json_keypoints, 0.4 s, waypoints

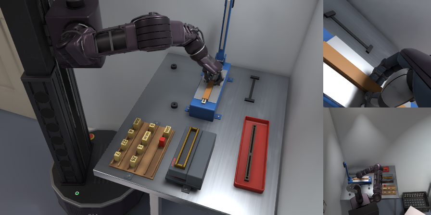R 530 -105 78, 2 0 -100, 94 -35 2, 16, tips 12 25 104, 20 54 106, 5 54 105, -8 35 47, -18 35 43. Base. Camera 350 -996 778, 0 73 -68, 100 1 0
{"arm": {"points": [527.8, -104.8, 197.5, 513.3, -98.6, 77.1, 547.3, -111.5, 77.9], "thumb": [12.3, 25.2, 104.2], "index": [20.1, 54.0, 105.5], "middle": [4.9, 54.5, 104.9], "ring": [-8.0, 35.2, 47.0], "little": [-18.1, 34.6, 43.2]}, "base": [0.0, 0.0, 0.000]}

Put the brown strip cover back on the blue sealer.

{"arm": {"points": [527.2, -104.6, 194.5, 513.4, -98.6, 74.1, 546.6, -111.1, 74.9], "thumb": [12.8, 24.1, 104.2], "index": [20.1, 54.5, 105.6], "middle": [4.9, 55.0, 105.0], "ring": [-8.1, 34.4, 47.5], "little": [-17.6, 33.8, 43.8]}, "base": [-0.1, 0.0, -0.001]}
